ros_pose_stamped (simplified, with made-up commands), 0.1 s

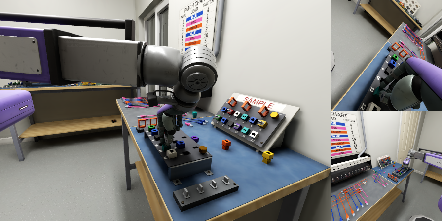R 589 -97 72, 1 0 -100, -15 99 0, 0, tips 16 42 121, 23 60 122, 7 50 122, -9 30 75, -18 31 67. Base. Camera 488 -483 285, 23 93 -29, 97 -24 2
pose: {position: {x: 0.5894, y: -0.0970, z: 0.0724}, orientation: {x: -0.075, y: 0.997, z: -0.001, w: 0.007}}
gripper: {position: 0.0000}
thumb: {thumb_x: 0.0156, thumb_y: 0.0419, thumb_z: 0.1214}
index: {index_x: 0.0234, index_y: 0.0598, index_z: 0.1220}
middle: {middle_x: 0.0066, middle_y: 0.0502, middle_z: 0.1224}
ring: {ring_x: -0.0087, ring_y: 0.0304, ring_z: 0.0747}
little: {little_x: -0.0177, little_y: 0.0311, little_z: 0.0667}
base: {forward: 0.0000, left: 0.0000, turn_left: 0.000}

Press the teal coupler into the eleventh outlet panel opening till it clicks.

pose: {position: {x: 0.5895, y: -0.0959, z: 0.0777}, orientation: {x: -0.075, y: 0.997, z: 0.000, w: 0.008}}
gripper: {position: 0.0025}
thumb: {thumb_x: 0.0151, thumb_y: 0.0375, thumb_z: 0.1213}
index: {index_x: 0.0234, index_y: 0.0658, index_z: 0.1230}
middle: {middle_x: 0.0066, middle_y: 0.0583, middle_z: 0.1230}
ring: {ring_x: -0.0087, ring_y: 0.0304, ring_z: 0.0752}
little: {little_x: -0.0171, little_y: 0.0312, little_z: 0.0672}
base: {forward: 0.0000, left: -0.0001, turn_left: 0.000}
